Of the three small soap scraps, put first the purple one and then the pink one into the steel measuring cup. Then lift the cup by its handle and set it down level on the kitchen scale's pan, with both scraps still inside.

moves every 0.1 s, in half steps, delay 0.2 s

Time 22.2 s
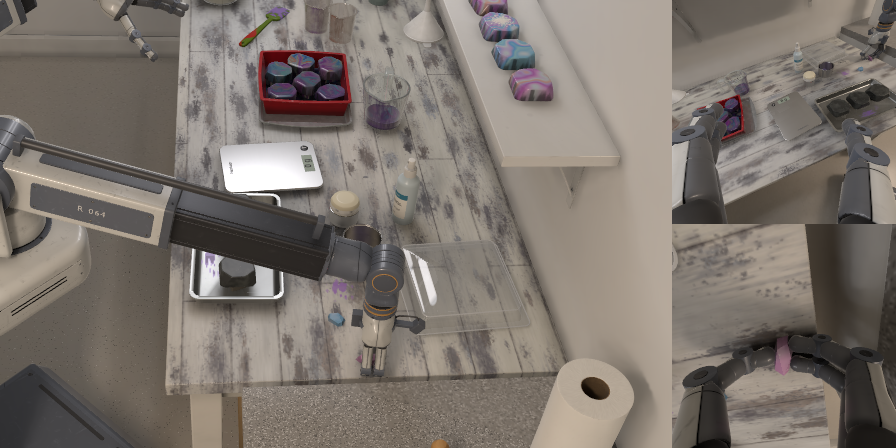C542 R538827519500600500494500400012t500483629i512513630m488513630e514760520 L428746664586549485472520406126t500575645i512426647m488426647e361720654

R499470504
R499462510501498498500
R498450523499496496500
R498440537499492496500
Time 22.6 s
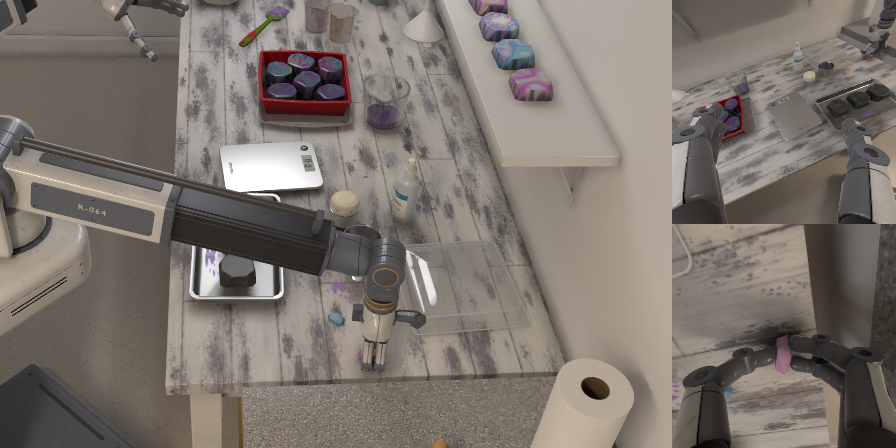C542 R538823520500600500494500400012t500483629i512512630m488513631e514757521 L428746664586549485472520406126t500575645i512426647m488426647e361720654

R496436554499488491500
R493442568500482487500
R493460587500474483500
R493478599501468479500
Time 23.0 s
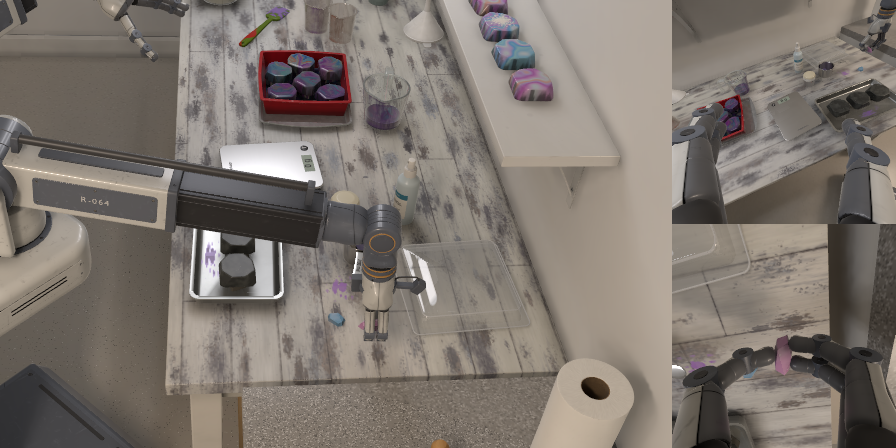C542 R538811529506600500502500400012t500483629i512512630m488513631e511748528 L428746664586549485472520406126t500575645i512426647m488426647e361720654

R493490606502466477500
R495496606500464475500
R492498607500464475500
R492498607500464475500
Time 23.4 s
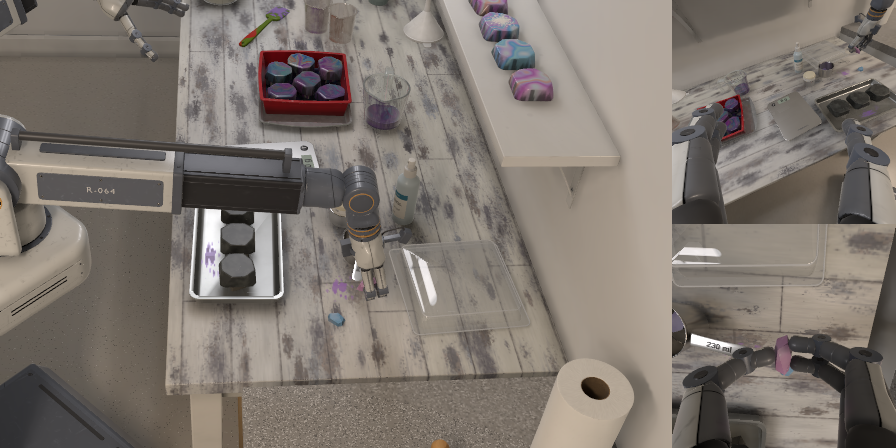C542 R537807551521598503526498403012t500483629i512512630m488513631e501744543 L428746664586549485472520406126t500575645i512426647m488426647e361720654

R493500604500466477500
R493502597501468479500
R496504585502474484500
R496506571500482487500
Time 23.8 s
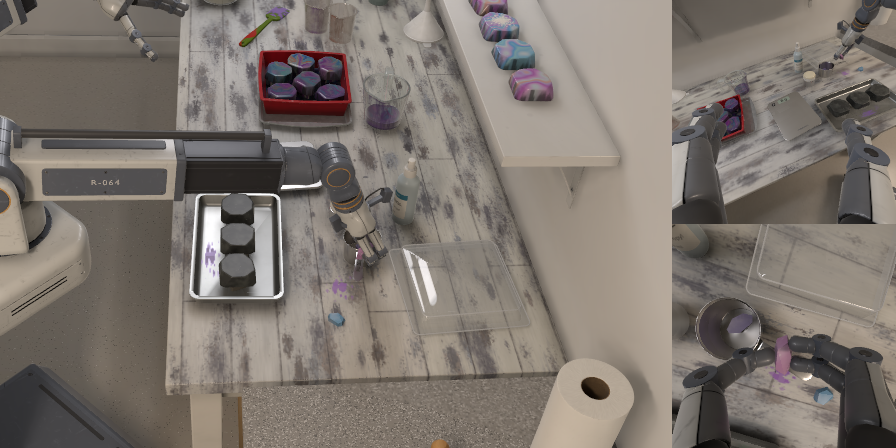C542 R536807574536593510549490413012t500483629i512512630m488513631e491746559 L428746664586549485472520406126t500575645i512426647m488426647e361720654

R497504552501488490500
R494502534502492494500
R497500516
hold
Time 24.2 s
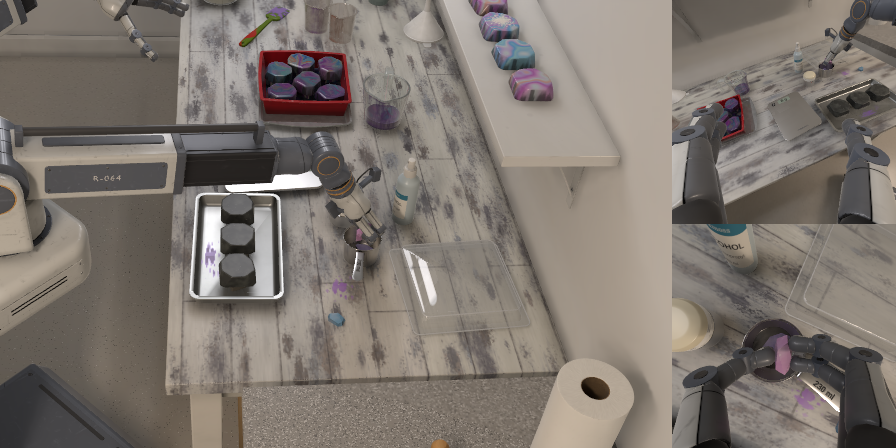C542 R536808588542589516559486420012t500483629i512512630m488513631e487749570 L428746665586549485472520406126t500575645i512426647m488426647e361720654

hold
hold
R497504497t500508497i500494497m500493496
R497512497t500514492i500488494m500488493
R496514499501498498500t500520487i500483490m500483489
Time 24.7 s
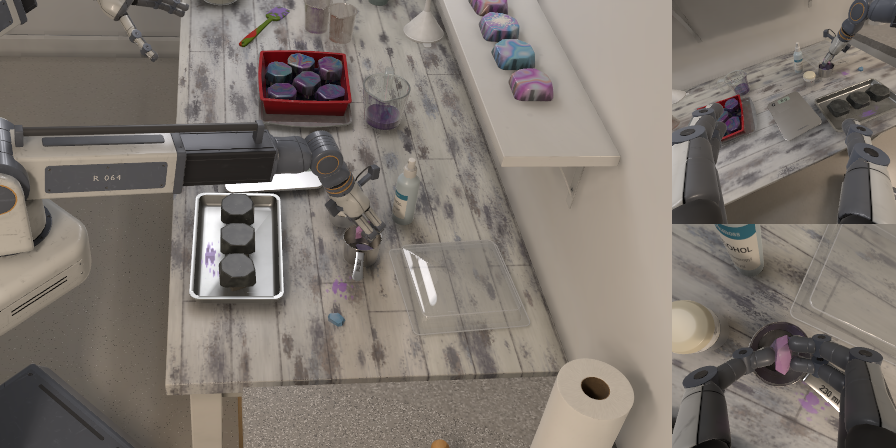C542 R536809590542589516560486421012t500483629i512512630m488513631e487750571 L428746665586549485472520406126t500575645i512426647m488426647e361720654

R496510499t500515491i500487493m500487492
R497504497t500505497i500496498m500495498
Rt500499500i500501500m500501500
R498498499t500497500i500503500m500502500
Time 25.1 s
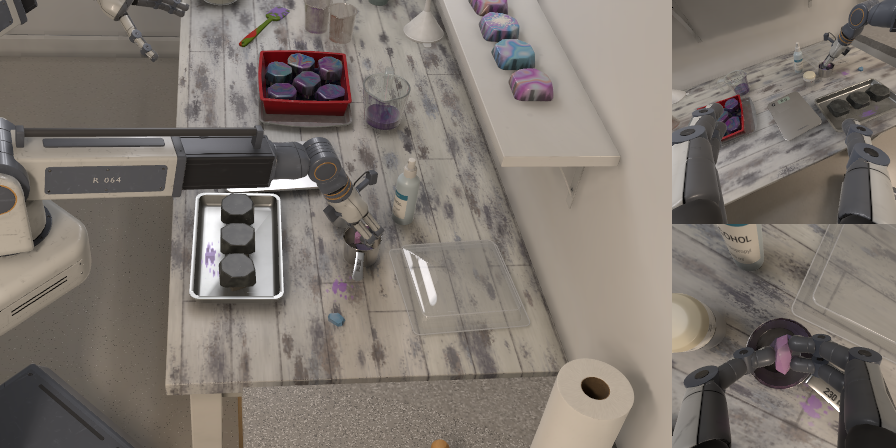C542 R535812589543589517560486421012t500484630i512512631m488513631e486753570 L428746664586549485472520406126t500575645i512426647m488426647e361720654

Rt500496500i500504500m500504500
Rt500495500i500505500m500505500
Rt500491500i500511500m500511500
Rt500493500
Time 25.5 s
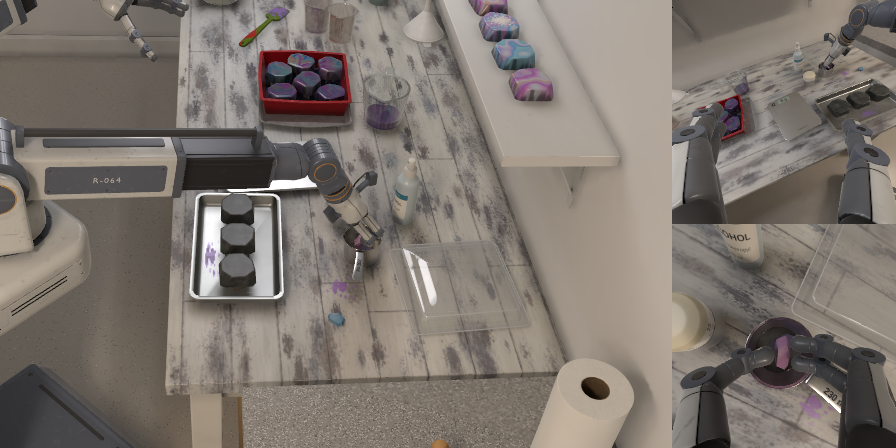C542 R535812589543589517560486421017t500481630i512515631m488515631e486753570 L428746664586549485472520406126t500575645i512426647m488426647e361720654

hold
hold
hold
hold
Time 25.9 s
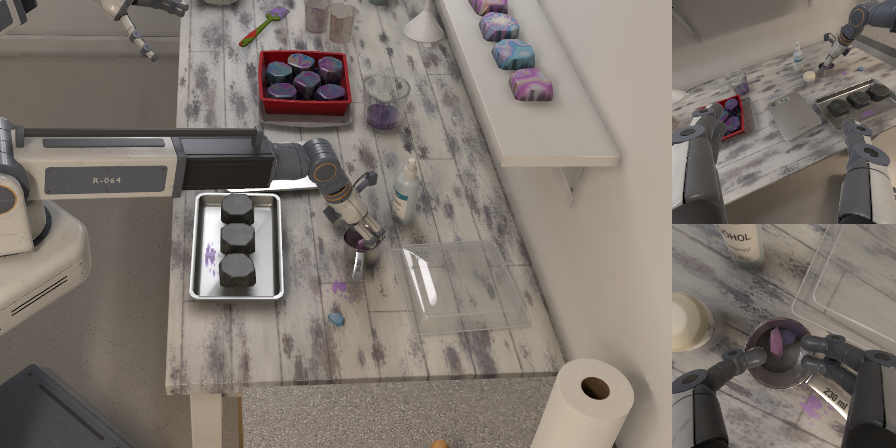C542 R535812589543589517560486421035t500473629i512525631m488525631e486753570 L428746664586549485472520406126t500575645i512426647m488426647e361720654

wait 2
R498484495497494503500
R498470487493484508500
R497466478487474512500
R497470471484464516500
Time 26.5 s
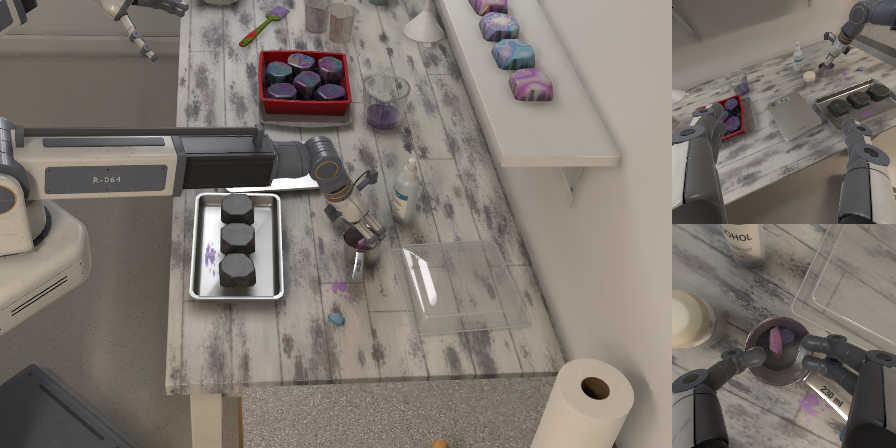C542 R535810589541590517563486424035t500473630i512525631m488526631e486752570 L428746665586549485472520406126t500575645i512426647m488426647e361720654

R497478467483458519500
R496484463479454522500
R497490461479452522500
R496494463479452522500
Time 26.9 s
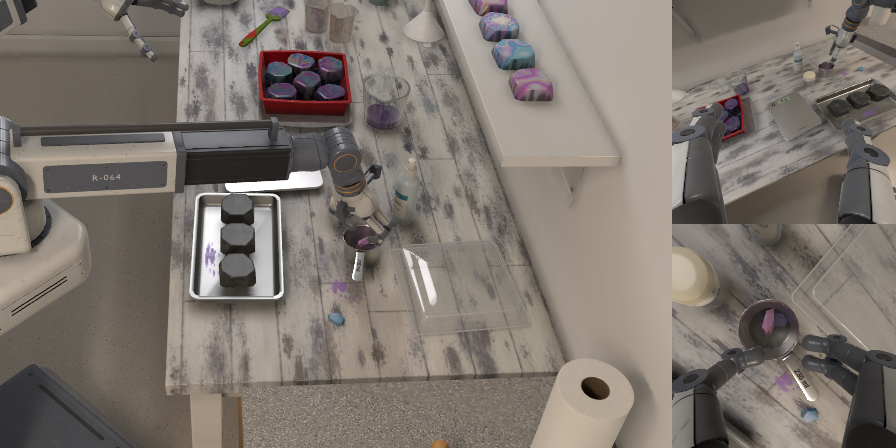C542 R534805582524596514583487446035t500473630i512526631m488526631e494745566 L428746664586549485472520406126t500575645i512426647m488426647e361720654

R494498468480458521500
R495498473483464517500
R497498480487474512500
R498496487493484508500
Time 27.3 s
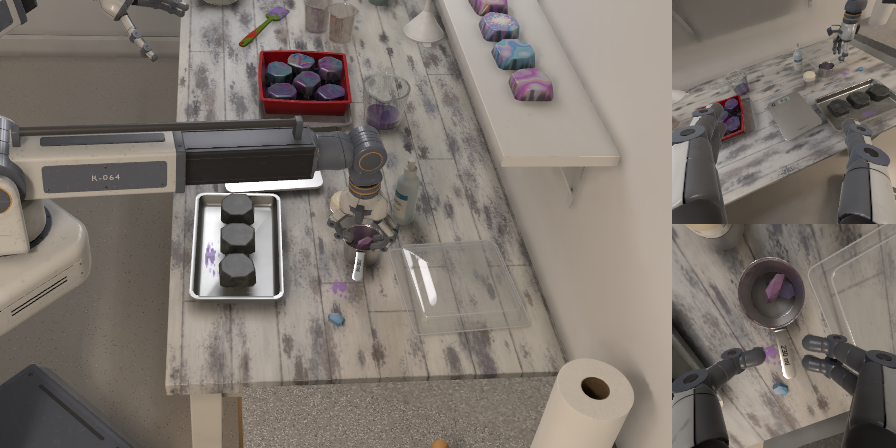C542 R533805575505600505597496478035t500473630i512526631m488526631e505742565 L428746664586549485472520406126t500575645i512426647m488426647e361720654

R498496493497492503500
hold
hold
R498498499500500500500
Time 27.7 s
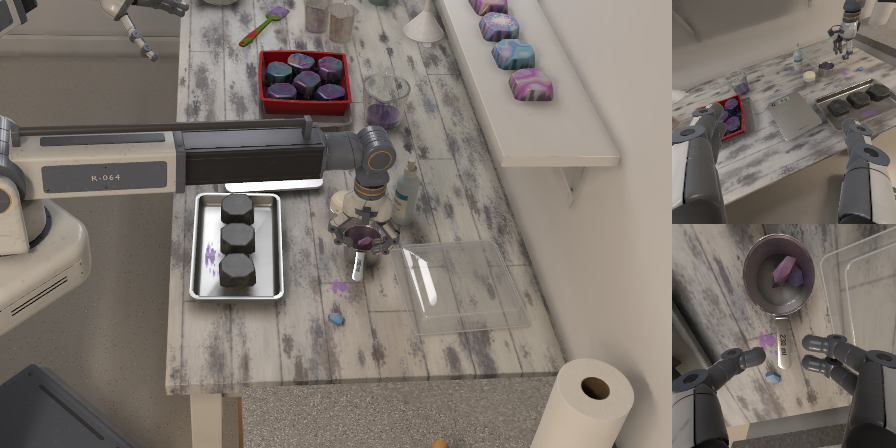C542 R533805572500600500599500489035t500473630i512526631m488526631e509741565 L428746664586549485472520406126t500575645i512426647m488426647e361720654

R498500499
R497508501
R497520501
R497532501
R498538499
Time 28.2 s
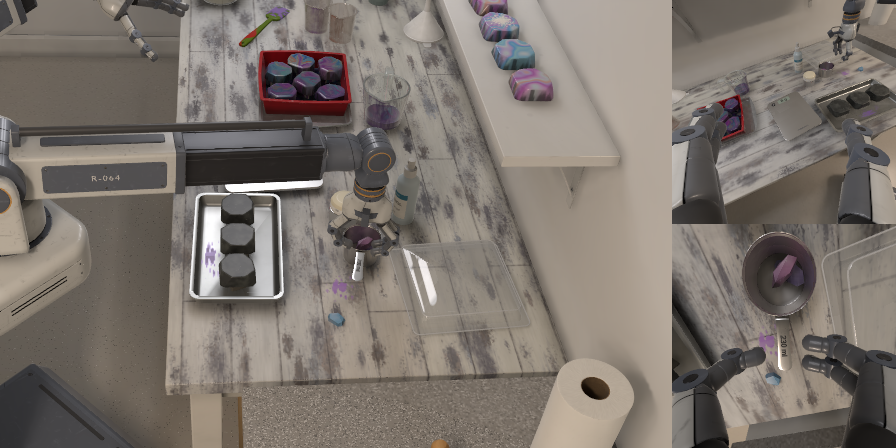C542 R533806572500600500599500489035t500473630i512526631m488526631e509742565 L428746664586549485472520406126t500575645i512426647m488426647e361720654

R498532499500498500500
R498522499
R498508499
hold
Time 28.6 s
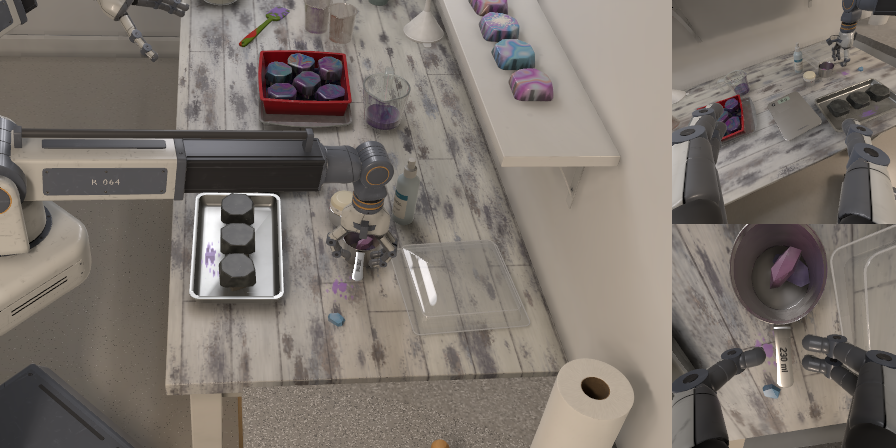C542 R533814572500600500599500490035t500473630i512526631m488526631e509749565 L428746664586549485472520406126t500575645i512426647m488426647e361720654

Rt500506500i500495500m500496500
Rt500507500m500495500
Ri500495500m500495500
Ri500495500m500495500
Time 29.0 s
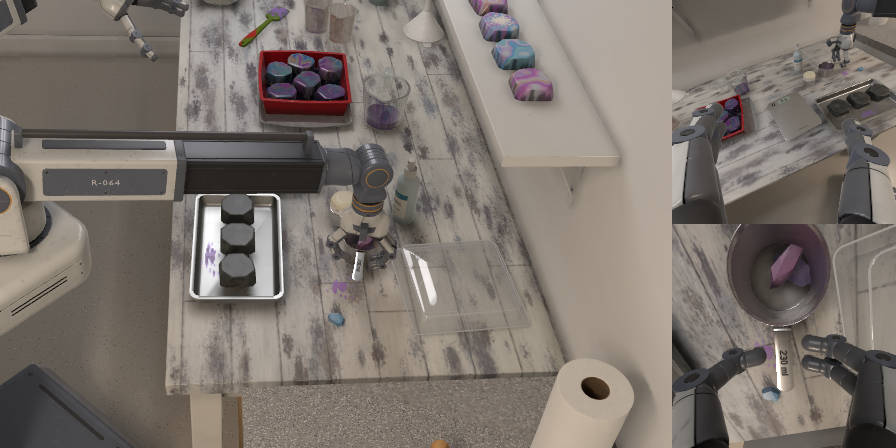C542 R533815572500600500599500490031t500475630i512524631m488524631e509750565 L428746664586549485472520406126t500575645i512426647m488426647e361720654

Ri500495500m500495500
R498498499t500501500i500495500m500495500
Rt500502500i500495500m500495500
Rt500503500i500495500m500495500
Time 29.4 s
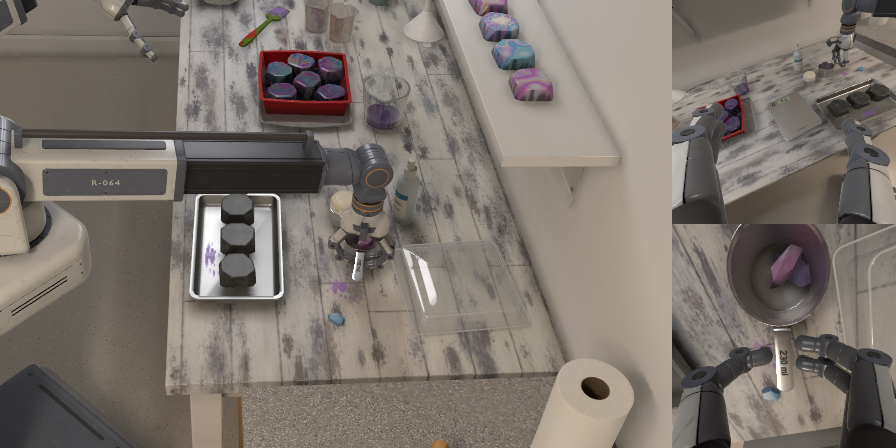C542 R533815572500600500599500490021t500480630i512518631m488518631e509750565 L428746664586549485472520406126t500575645i512426647m488426647e361720654

Rt500504500i500495500m500495500
Rt500504500i500494500m500495500
Rt500500499i500499499m500499499
Rt500502498i500497498m500498498
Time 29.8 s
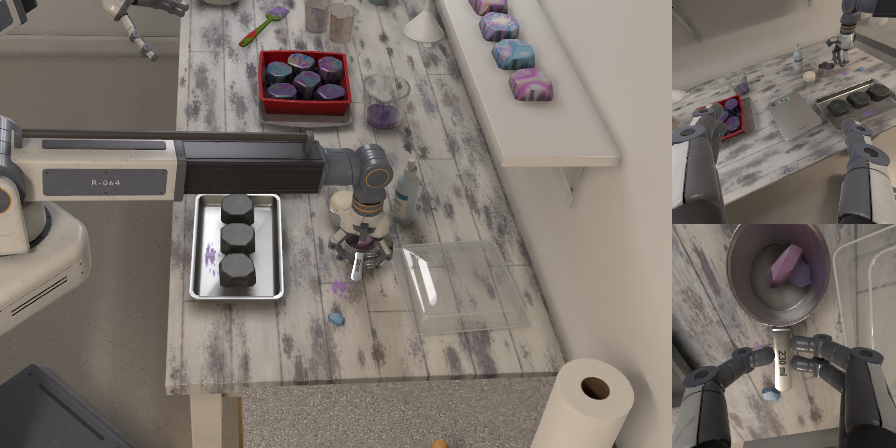C542 R533815572500600500599500490014t500482630i512513631m488513631e509750565 L428746664586549485472520406126t500575645i512426647m488426647e361720654

hold
Rt500504499i500497499m500497499
hold
hold
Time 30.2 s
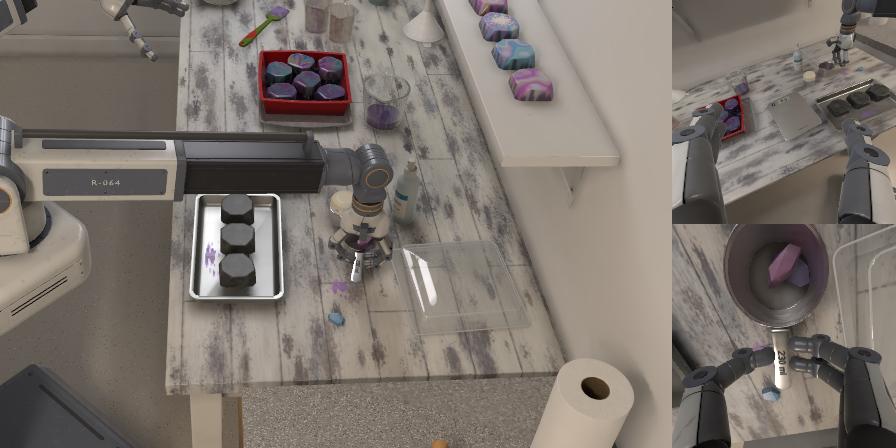C542 R533815572500600500599500490012t500483629i512512630m488512630e509750565 L428746664586549485472520406126t500575645i512426647m488426647e361720654

hold
R497482501
R497464503
R494446504
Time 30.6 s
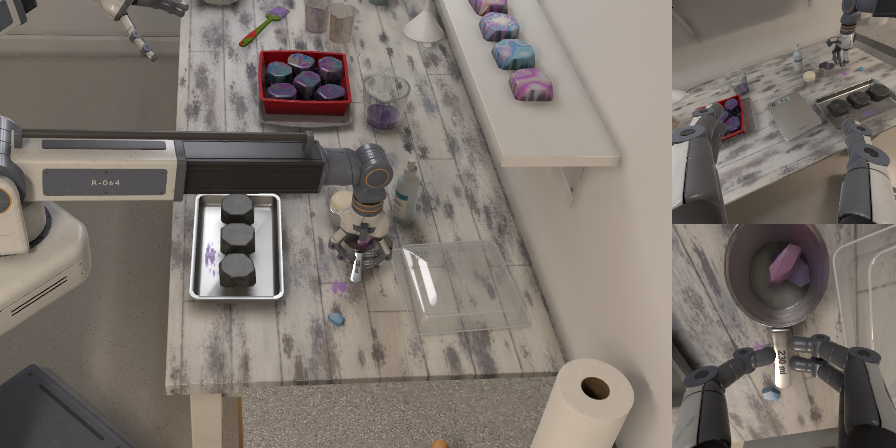C542 R533815572500600500599500490011t500484630i512512631m488512631e509750565 L428746664586549485472520406126t500575645i512426647m488426647e361720654

R491432507
R484424516500498500500
R476426526500496500500
R461444546500494500500
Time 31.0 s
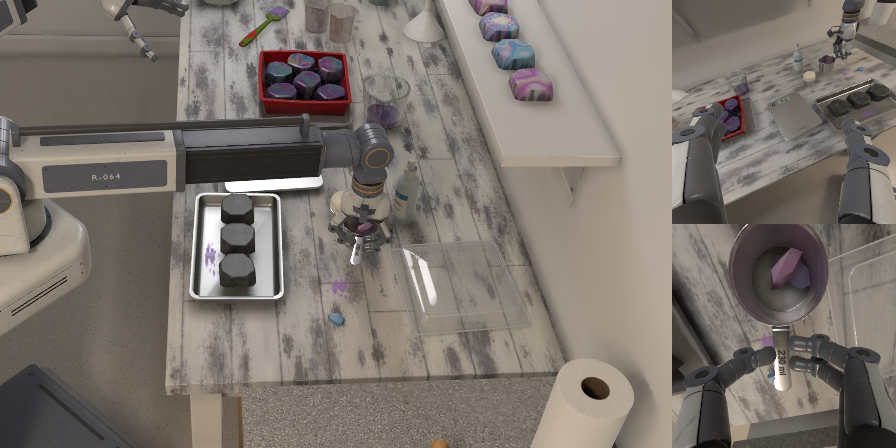C542 R531803574500600500600500490011t500484630i512512631m488512631e508741566 L428746664586549485472520406126t500575645i512426647m488426647e361720654

R445464567500492500500
R434482579500490500500
R431492582500488500500
R430498584502488501500
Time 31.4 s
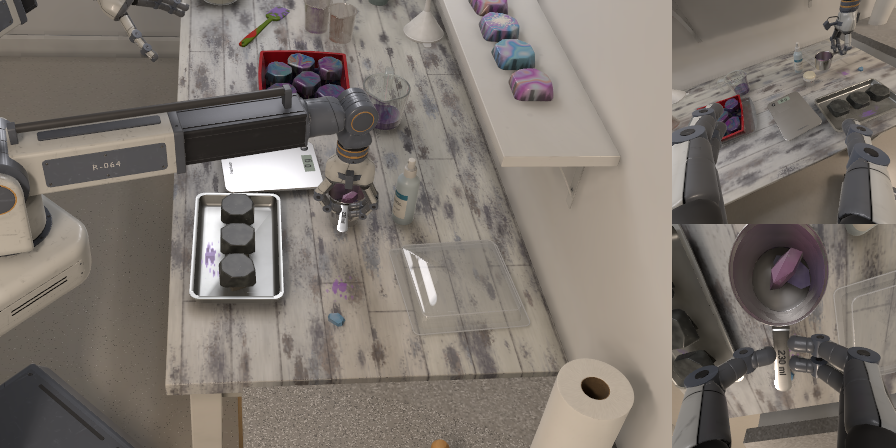C542 R522793585500600499600500495011t500484630i512512631m488512631e500732574 L428746664586549485472520406126t500575645i512426647m488426647e361720654

R430498586502488501500
R430498584499488502500
R430498584499490502500
R430500584502490501500
